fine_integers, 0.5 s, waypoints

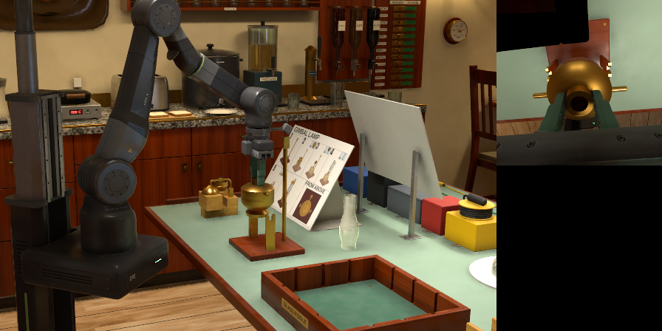R 345 333 1011, 0 0 -100, 71 -71 0, 36. Base. Camera 1082 -1540 1514, -37 90 -22, 92 38 1
34461,33287,101074,-29020,-12006,64,3568,0,0,0

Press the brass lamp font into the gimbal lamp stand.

35255,34135,98227,-28702,-12772,88,2564,-2,-3,0
